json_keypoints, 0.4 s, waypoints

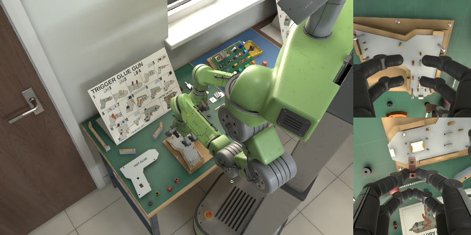R 401 -44 832, 9 11 -99, 42 90 14, 4, tips 18 -9 146, 18 11 146, -18 5 145, -18 -5 145. L 358 87 819, -1 -5 -100, 97 -26 0, 25, tips 18 21 131, 18 -20 131, -18 -20 130, -18 20 130. Base. Camera -67 696 2009, 35 -46 -81, -80 -60 0
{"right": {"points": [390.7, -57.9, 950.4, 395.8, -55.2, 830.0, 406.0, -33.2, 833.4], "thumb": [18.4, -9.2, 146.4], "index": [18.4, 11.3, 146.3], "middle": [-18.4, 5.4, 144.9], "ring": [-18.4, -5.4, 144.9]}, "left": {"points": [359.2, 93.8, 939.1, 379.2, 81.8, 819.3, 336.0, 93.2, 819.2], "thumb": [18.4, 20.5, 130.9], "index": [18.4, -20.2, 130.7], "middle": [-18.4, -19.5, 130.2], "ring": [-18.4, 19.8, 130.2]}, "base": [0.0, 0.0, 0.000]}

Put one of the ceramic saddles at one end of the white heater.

{"right": {"points": [383.7, -43.9, 919.1, 384.2, -41.8, 798.7, 389.6, -22.6, 800.7], "thumb": [18.4, 3.4, 140.4], "index": [18.4, -7.5, 137.4], "middle": [-18.4, -9.3, 137.2], "ring": [-18.4, 9.3, 137.2]}, "left": {"points": [359.4, 94.0, 939.3, 379.2, 81.6, 819.5, 336.2, 93.7, 819.4], "thumb": [18.4, 20.5, 130.0], "index": [18.4, -20.1, 130.8], "middle": [-18.4, -19.1, 129.9], "ring": [-18.4, 20.0, 130.2]}, "base": [-0.6, -0.2, 0.000]}
